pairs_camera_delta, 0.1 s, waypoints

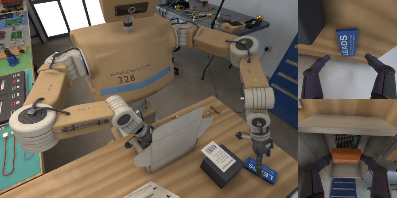R 28 187 728, 39 50 77, -49 -59 64, 66, tips 0 -44 146, 0 38 147. L 455 255 659, 38 84 40, 64 -54 54, 92, tips 0 55 146, 0 -54 147. Base. Camera 717, -3 -72 -69

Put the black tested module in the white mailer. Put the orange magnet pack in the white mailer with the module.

R: position x=+2 y=+22 z=+22 rotation rx=-0.1 ry=+0.1 rz=+0.0 grip=-15 thumb thumb_x=+0 thumb_y=+8 thumb_z=+0 index index_x=+0 index_y=-11 index_z=-1 | L: position x=-1 y=+0 z=+0 rotation rx=-0.1 ry=+0.2 rz=+0.0 grip=+1 thumb thumb_x=+0 thumb_y=+1 thumb_z=+0 index index_x=+0 index_y=-1 index_z=+0 | base forward=+1 left=+0 turn_left=+0.0
